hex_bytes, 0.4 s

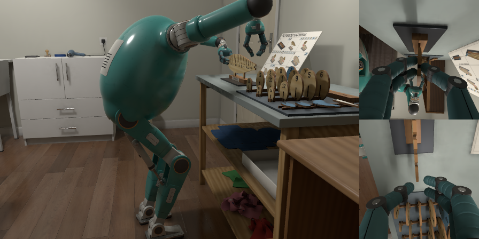R 358 52 1493, 8 100 1, 98 -8 15, 16, tips 0 -17 146, 12 16 146, -12 16 146. L 298 113 1896, 13 47 -88, 99 -1 14, 4, tips 0 11 146, 12 -10 147, -12 -10 147. Base. Camera 1017, 0 24 97, 100 1 0

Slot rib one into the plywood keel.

33E7FB83A800800800E04800800800800800800800800800800800800800800800FFF80072177B8008A47A78008A07A6800800800
